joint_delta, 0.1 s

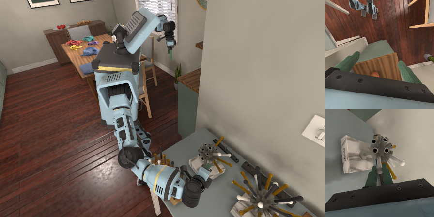R joints 17 57 15 60 117 -86 11, 425 -570 978, 56 73 -40, 36 22 91, 16. L joints -12 128 40 120 126 -83 48, 340 290 1216, 0 0 -100, 0 100 0, 110. Torso joints 507. Base. Camera 215 -1002 1742, 2 77 -64, 100 -7 -6

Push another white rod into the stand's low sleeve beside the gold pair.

R492493503517499511507485 L500499500500500500500500 B500500500
